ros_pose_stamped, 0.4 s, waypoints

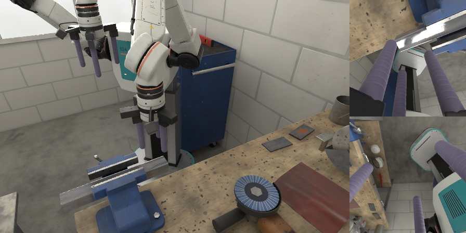R 435 19 315, 0 0 -100, 0 -100 0, 116. L 602 277 181, 0 1 -100, 57 -82 -1, 56. Camera 1037 477 594, -78 -26 -57, -30 95 -1
right_pose: {position: {x: 0.4347, y: 0.0193, z: 0.3151}, orientation: {x: 1.000, y: 0.000, z: -0.001, w: 0.000}}
right_gripper: {position: 0.1160}
left_pose: {position: {x: 0.6018, y: 0.2768, z: 0.1807}, orientation: {x: -0.955, y: -0.297, z: 0.001, w: 0.005}}
left_gripper: {position: 0.0560}

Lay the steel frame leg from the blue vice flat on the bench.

right_pose: {position: {x: 0.4341, y: 0.0196, z: 0.3156}, orientation: {x: 1.000, y: 0.000, z: -0.001, w: 0.000}}
left_pose: {position: {x: 0.6080, y: 0.2695, z: 0.0982}, orientation: {x: -0.907, y: -0.376, z: 0.073, w: 0.177}}
